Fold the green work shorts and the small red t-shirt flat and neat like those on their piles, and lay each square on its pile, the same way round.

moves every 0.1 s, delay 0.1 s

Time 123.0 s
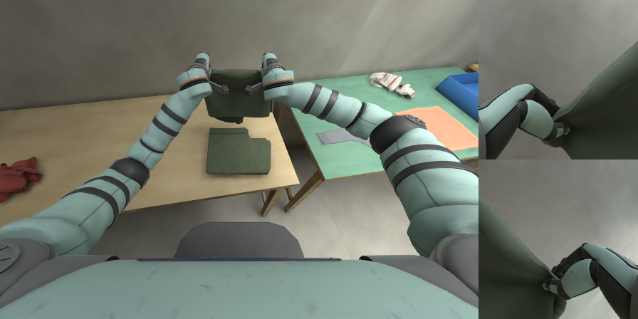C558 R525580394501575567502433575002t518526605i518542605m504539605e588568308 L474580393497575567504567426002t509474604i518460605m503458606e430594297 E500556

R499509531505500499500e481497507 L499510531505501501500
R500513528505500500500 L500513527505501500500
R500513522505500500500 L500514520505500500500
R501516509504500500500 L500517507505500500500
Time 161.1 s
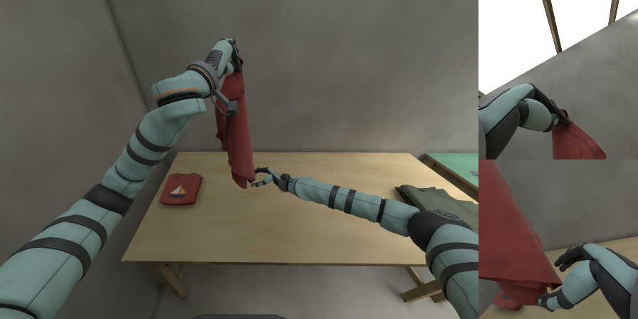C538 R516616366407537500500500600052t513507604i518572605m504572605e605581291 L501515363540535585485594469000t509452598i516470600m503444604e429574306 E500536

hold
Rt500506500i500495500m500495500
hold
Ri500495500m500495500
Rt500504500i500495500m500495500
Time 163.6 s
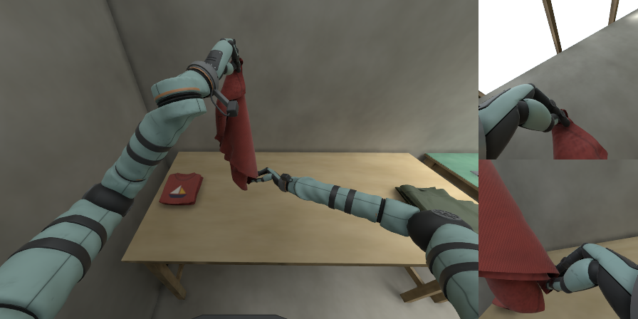C538 R516616366407538500500500600000t512531606i519542606m503542606e605580292 L501515363540535585485594469000t509452598i516470600m503444604e429574306 E500536

Rt503525489i497485493m501492495
Rt505536480i496477488m501489493
Rt506538478i496475486m501488493
Rm501488493
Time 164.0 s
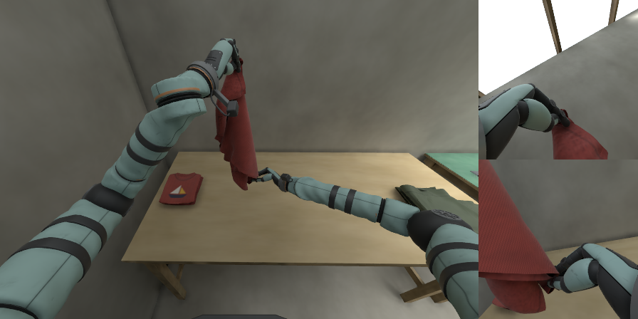C538 R516616366407537500500500600000t512534605i519541605m504541605e605580292 L501515363540535585485594469000t509452598i516470600m503444604e429574306 E500536

hold
Rt506537478
hold
hold
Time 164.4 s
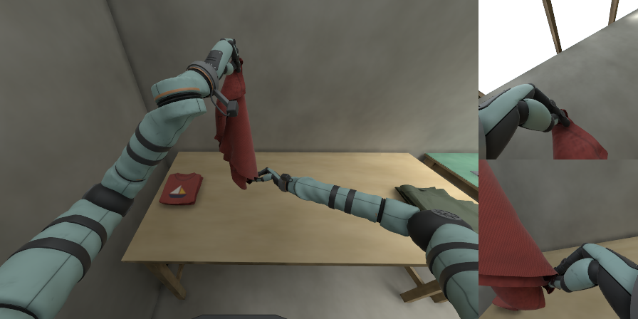C538 R516616366407538500500500600000t511535605i518540605m503541605e605580292 L501515363540535585485594469000t509452598i516470600m503444604e429574306 E500536

hold
Rt507537478
R500499499
hold
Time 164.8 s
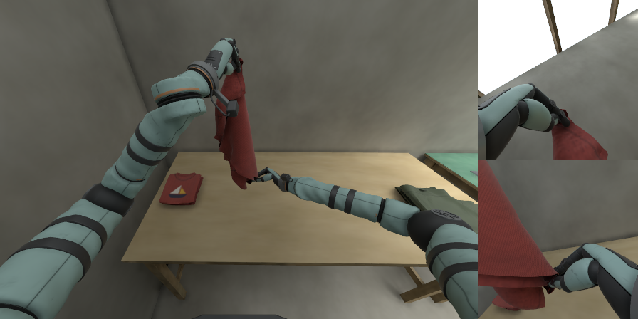C538 R516616366407537500500500600000t511535605i518540605m503541605e605581291 L501515363540535585485594469000t509452598i516470600m503444604e429574306 E500536

hold
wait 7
R504499499501500498500 L495500499
R509497499502501496500 L490501499499501500500
R514494499503502494500 L486503499497501501500
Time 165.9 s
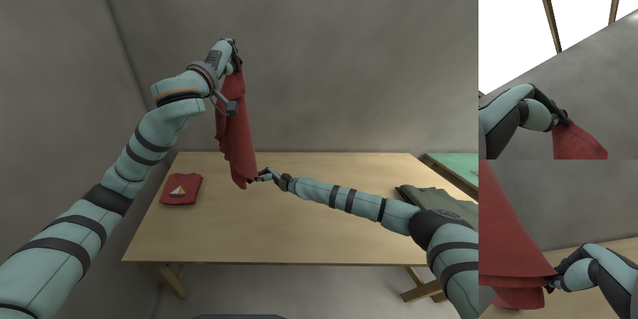C538 R517615366408539501500499600000t511535605i518540605m503541605e606579292 L500515363540535585485594469000t509452598i516470600m503444604e428574306 E500536

R518490499503502493500 L482505500496501502500
R520487498504502492500 L479507500496501502500
R521485498504502491500 L479509500496501502500
R521483499504502490500 L479511500496501502500
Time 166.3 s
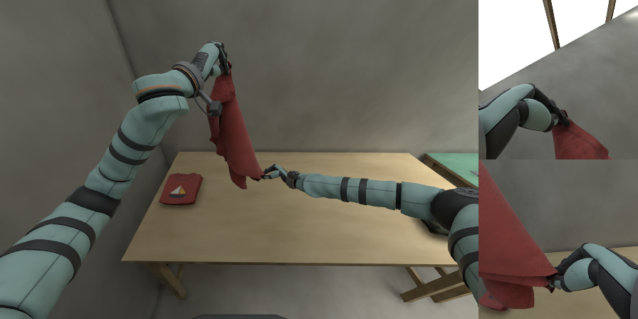C538 R525612366412547506503494600000t511535605i518540605m503541605e609563294 L493518363541540582482592464000t509451598i516470600m503444604e421574304 E500536

R520482499504502490500 L479513500496502502500
R519480499504502491500 L479514500496502502500
R518478499504502491500 L479515501496501502500
R517477499506501490500 L480515501496501502500
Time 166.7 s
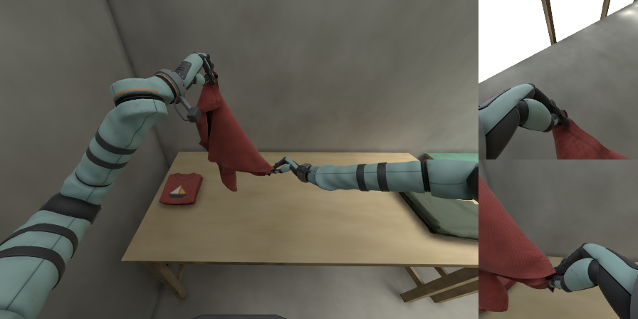C538 R535604367420559513506486599000t511535605i518540605m503541605e611545293 L484524364541546578479589459000t509451598i516470600m503444604e411575300 E500536

R516477499508501489500 L481516500495501503500
R514474499509501489500 L481520500495501503500
R514471498511501489500 L481522500495501503500e478501484
R513468498512500489500 L481525500495501503500e479502483
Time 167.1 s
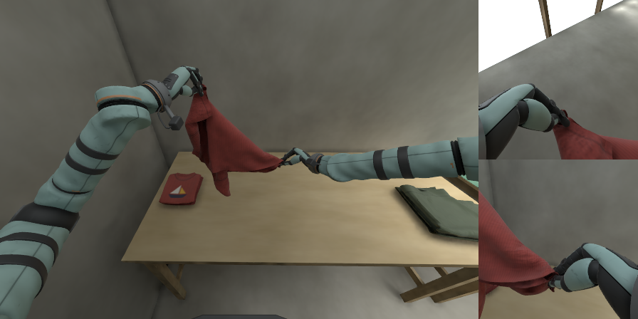C538 R542593367430568522505474596000t511536605i518540605m503541605e611530289 L475532365540553574475585453000t509451598i516470600m503444604e402576294 E500536

R513465499512500488500 L481528500495501503500e481505483
R513464499512501488500 L482530501495501503500e483506483
R512462499512501489500 L482532501495501503500e484506482
R510461499511500490500 L483532500495501502500e486506482
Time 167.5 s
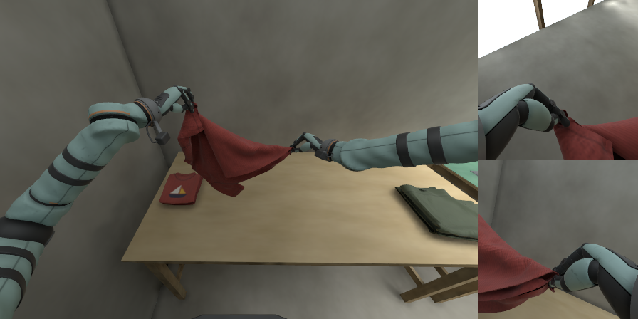C538 R549578367443574536500456590000t511536605i518540605m503542606e610516282 L466544365539560569470580447000t509451598i516470600m503444604e393578286 E500536

R508464499510500490500 L485530500496501502500e488505484
R507470499508500492500 L488525500497500502500
R505478499506500494500 L491519500497500502500
R502489499 L496510500
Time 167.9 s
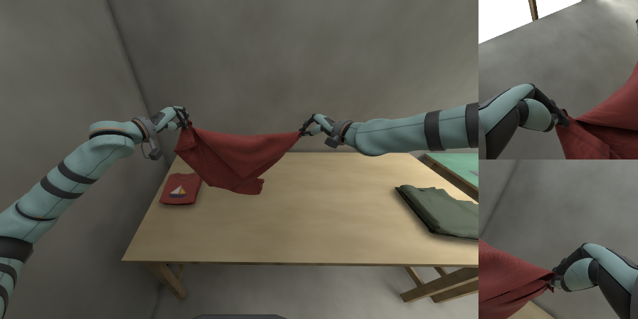C538 R553563368454575548492443582000t511536605i518540605m503542606e610507275 L460557366538566565467575443000t509451598i516470600m503444604e388581279 E500536

R500497499
hold
hold
R500500498
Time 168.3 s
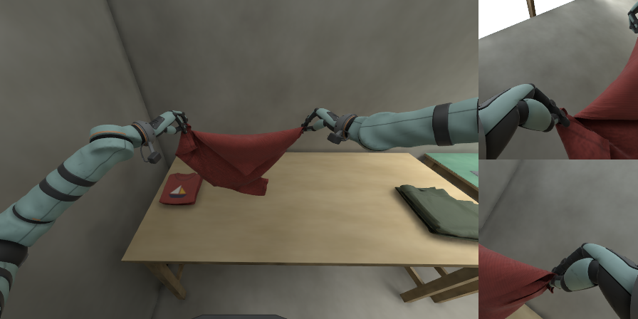C538 R554560368456575549491442581000t511536605i518540605m503542606e609505274 L459560366537567564466574442000t509451598i516470600m503444604e387581278 E500536

hold
hold
R501500498
hold
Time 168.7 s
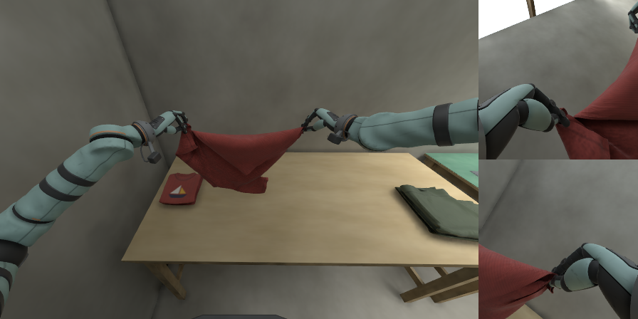C538 R554560368456575550491442581000t511536605i518540605m503542606e609505274 L459560366537567564466574442000t509451598i516470600m503444604e387580278 E500536

hold
hold
hold
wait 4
L503507498499501501500
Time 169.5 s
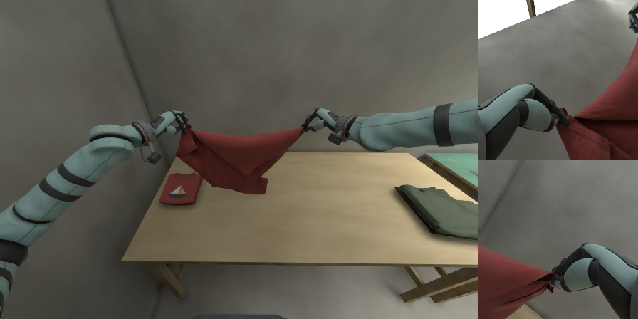C538 R554560368456575549491442581000t511536605i518540605m503542606e609505274 L459560366537567564466574442000t509451598i516470600m503444604e387580278 E500536

L505515498498501501500
L507523499497502502500
L510529499496503503500
L512533499495503503500
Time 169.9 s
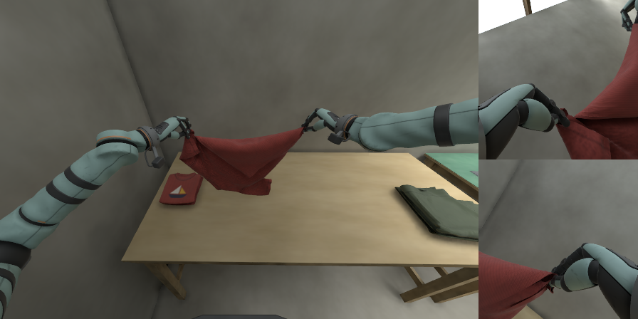C538 R554560368456575549491442581000t511536605i518540605m503542606e609505274 L461566366537570561464572440000t509451598i516470600m503444604e388582278 E500536

L513536499494503504500
L514536499494504504500
L515534499495504504500
L517534499495503504500
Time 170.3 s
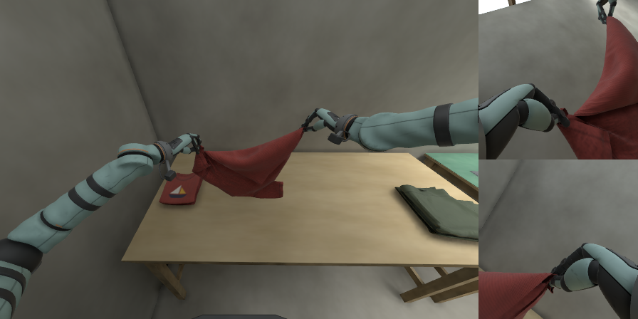C538 R554560368456575549491442581000t511536605i518540605m503542606e609505274 L466582366536577553457564437000t509451598i516470600m503444604e391586279 E500536

L518534499495503503500
L519533498496503503500
L519532497496503504500
L519530497496503503500
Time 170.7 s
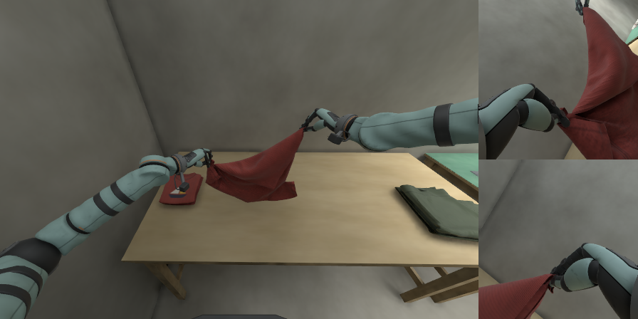C538 R554560368456575549491442581000t511536605i518540605m503542606e609505274 L475598366535582545450557435000t509451598i516470600m503444604e396591281 E500536

L518527497496503503500
L515522497497503502500
L511516498498502501500
L505508498
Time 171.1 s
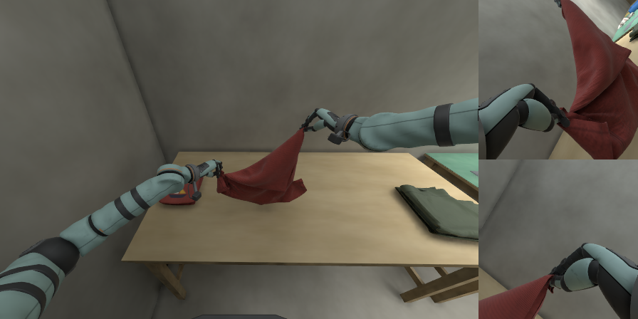C538 R554560368456575550491442581000t511536605i518540605m503542606e609505273 L482610365533586539445551434000t509451598i516470600m503444604e402595283 E500536

L501502498500500501500
L500500499
hold
hold
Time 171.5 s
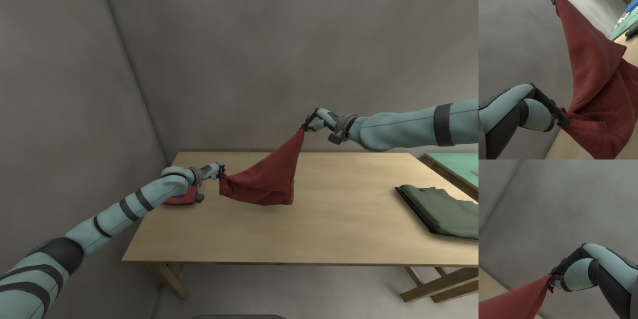C538 R554560368456575550491442581000t511536605i518540605m503542606e609505274 L484612365532587538444550434000t509451598i516470600m503444604e403596283 E500536

hold
hold
L499500499
hold
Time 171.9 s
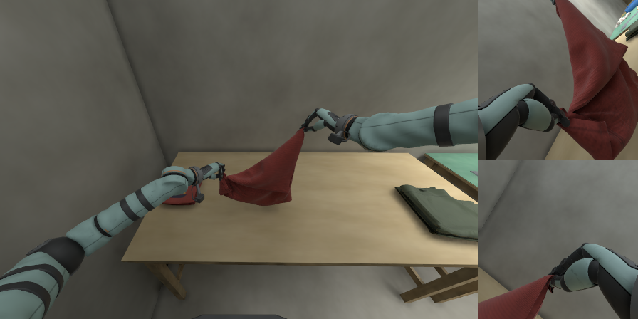C538 R554560368456575549491442581000t511536605i518540605m503542606e609505273 L484612365532587538444550434000t509451598i516470600m503444604e403596283 E500536

hold
hold
hold
hold
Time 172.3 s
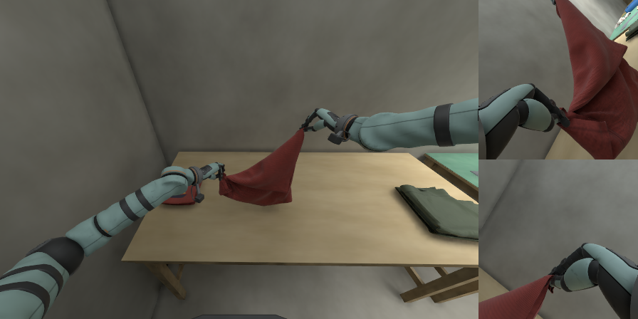C538 R554560368456575550491442581000t511536605i518540605m503542606e609505274 L484612365532587538444550434000t509451598i516470600m503444604e403596283 E500536

hold
Lt507484490i498511493
Lt505500499i501496501m500500499
Lt503527507i502473507m500489501
